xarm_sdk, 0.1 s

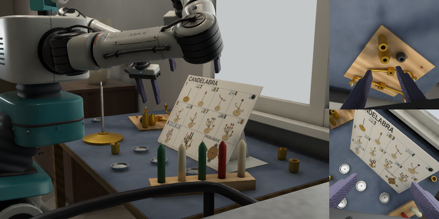R 428 -235 306, 34 19 -92, 48 -88 0, 128. L 592 245 123, 36 17 -92, -43 90 0, 57. Base. Camera -299 -1094 401, 57 80 -19, 81 -58 0
right.set_servo_cartesian([427.9, -234.9, 305.9, -180.0, -23.0, 28.6])
right.set_gripper_position(850)
left.set_servo_cartesian([592.1, 245.0, 122.6, 180.0, 23.6, -154.3])
left.set_gripper_position(377)
base.move(0.0, 0.0, 0.0)

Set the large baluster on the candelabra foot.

right.set_servo_cartesian([427.8, -234.7, 306.0, -179.9, -23.0, 28.7])
left.set_servo_cartesian([596.0, 251.6, 104.5, 180.0, 24.7, -148.3])
